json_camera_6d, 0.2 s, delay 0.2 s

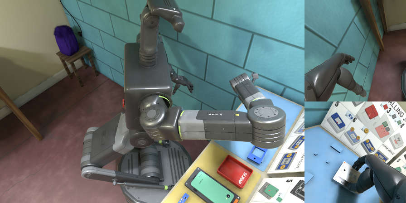R 462 93 993, 11 65 75, 76 43 -49, 47, tips 15 10 125, 24 72 126, 7 72 125, -10 41 60, -21 40 55. L 196 -61 1465, 9 66 75, -99 12 1, 96, tips 15 12 123, 21 -106 124, 4 -106 125, -13 -107 122, -28 -104 102. Base. Camera 1688, -9 -65 -75
{"right": {"position": [0.462, 0.093, 0.993], "rotation": [0.644, -0.621, 0.446, 0.757, 0.434, -0.488], "gripper": 0.047, "thumb": [0.015, 0.010, 0.125], "index": [0.024, 0.072, 0.126], "middle": [0.007, 0.072, 0.125], "ring": [-0.010, 0.041, 0.060], "little": [-0.021, 0.040, 0.055]}, "left": {"position": [0.196, -0.061, 1.465], "rotation": [0.085, 0.745, -0.662, -0.993, 0.120, 0.008], "gripper": 0.096, "thumb": [0.015, 0.012, 0.123], "index": [0.021, -0.106, 0.124], "middle": [0.004, -0.106, 0.125], "ring": [-0.013, -0.107, 0.122], "little": [-0.028, -0.104, 0.102]}, "base": [0.000, 0.000, 0.000]}

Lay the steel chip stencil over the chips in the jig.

{"right": {"position": [0.463, 0.096, 0.995], "rotation": [0.644, -0.621, 0.446, 0.757, 0.434, -0.488], "gripper": 0.044, "thumb": [0.015, 0.011, 0.125], "index": [0.024, 0.072, 0.126], "middle": [0.007, 0.072, 0.125], "ring": [-0.010, 0.041, 0.060], "little": [-0.021, 0.040, 0.055]}, "left": {"position": [0.196, -0.061, 1.465], "rotation": [0.085, 0.744, -0.662, -0.993, 0.120, 0.009], "gripper": 0.096, "thumb": [0.015, 0.012, 0.123], "index": [0.021, -0.106, 0.124], "middle": [0.004, -0.106, 0.125], "ring": [-0.013, -0.107, 0.122], "little": [-0.028, -0.104, 0.102]}, "base": [0.000, 0.000, 0.000]}
